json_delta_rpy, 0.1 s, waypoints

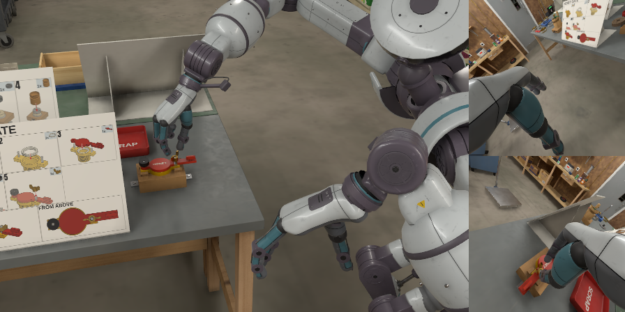R 756 -111 111, 3 2 -100, 79 61 3, 8, tips 21 38 153, 23 79 155, 9 54 91. L 479 496 265, 0 0 -100, -100 0 0, 119, tips 21 14 152, 30 -130 154, 6 -130 154. Base. Camera 606 1170 925, -1 -83 -55, -100 1 0

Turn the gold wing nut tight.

{"right": {"position": {"x": 1.2, "y": 1.0, "z": 0.0}, "rotation": {"roll": 1.0, "pitch": -0.5, "yaw": 21.7}, "grip": 0.06, "thumb": {"thumb_x": 0.1, "thumb_y": -0.2, "thumb_z": 0.0}, "index": {"index_x": -0.1, "index_y": -0.2, "index_z": 0.0}, "middle": {"middle_x": 0.0, "middle_y": 0.0, "middle_z": 2.0}}, "left": {"position": {"x": 0.1, "y": 0.0, "z": -0.2}}, "base": {"forward": -0.1, "left": -0.6, "turn_left": 0.0}}
